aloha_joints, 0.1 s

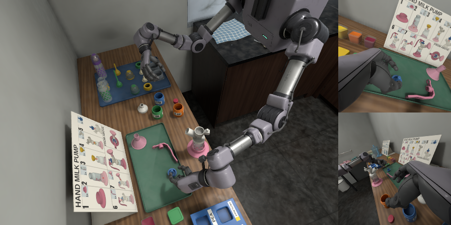R joints 43 1 81 66 -103 4, 575 -61 1044, -50 60 -63, 74 67 5, 56, tips 15 11 124, 24 82 125, 5 82 125, -14 82 121, -36 83 109. L joints 35 28 60 63 -59 22, 669 401 895, 20 -77 -61, -92 -37 16, 18, tips 15 -23 124, 22 -68 125, 5 -44 74, -11 -40 66, -27 -37 60. Torso joints 454. Base. Camera 749 708 1733, -15 -59 -79, -94 34 -7
[0.606, 0.495, 1.050, 1.104, -1.032, 0.378, 0.18, 0.015, -0.023, 0.124, 0.022, -0.068, 0.125, 0.005, -0.044, 0.074, -0.011, -0.040, 0.066, -0.027, -0.037, 0.060, 0.758, 0.011, 1.413, 1.144, -1.803, 0.067, 0.58, 0.015, 0.011, 0.124, 0.024, 0.082, 0.125, 0.005, 0.082, 0.125, -0.014, 0.082, 0.121, -0.036, 0.083, 0.109, 0.454, 0.000, 0.000, 0.000]

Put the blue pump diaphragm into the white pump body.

[0.614, 0.499, 1.022, 1.097, -1.005, 0.370, 0.19, 0.015, -0.023, 0.124, 0.023, -0.070, 0.125, 0.005, -0.044, 0.075, -0.011, -0.040, 0.067, -0.027, -0.037, 0.060, 0.759, 0.011, 1.412, 1.144, -1.804, 0.067, 0.58, 0.015, 0.011, 0.124, 0.024, 0.082, 0.125, 0.005, 0.082, 0.125, -0.014, 0.082, 0.121, -0.035, 0.083, 0.109, 0.454, 0.000, 0.000, 0.000]
